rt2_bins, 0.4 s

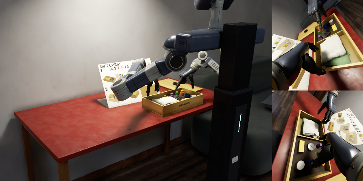R 383 -158 878, 2 5 -100, 35 94 6, 72, tips 15 -12 123, 16 105 124, 6 44 74, -10 40 66, -21 39 60. L 424 82 878, 2 -6 -100, -33 94 -6, 82, tips 15 2 124, 24 -95 125, 7 -95 125, -10 -40 66, -21 -39 59. Base. Camera -943 1124 1452, 79 -53 -31, -56 -83 0

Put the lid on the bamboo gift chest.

0 128 127 128 128 128 128 65 128 128 128 128 128 128 128 128 128 128 128 128 128 128 128 128 127 128 128 128 128 36 128 128 128 128 128 128 128 128 128 128 128 128 128 128 128 121 118 143
